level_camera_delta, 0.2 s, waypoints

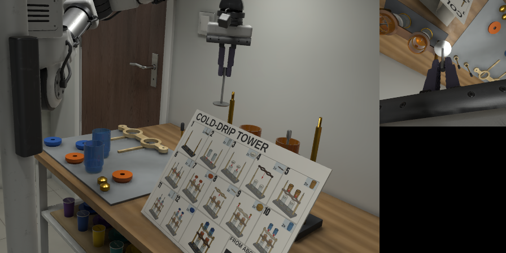R 107 187 1091, 0 100 0, -100 0 3, 10. Base. Camera 548, 2 30 95, 100 -8 0

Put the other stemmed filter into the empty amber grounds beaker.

R546479491500500500496 B500500500
